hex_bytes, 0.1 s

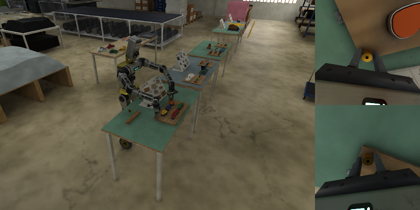R 0 1274 1738, 1 100 -1, -15 1 99, 35. L 186 1277 2114, 0 100 1, -84 0 -54, 35. Base. Camera 1313, 1 54 84, 100 -1 0

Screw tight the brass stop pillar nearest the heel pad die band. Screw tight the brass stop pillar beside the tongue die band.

7FE8068007FC7F952DAD680080080080480352BAD8800800800
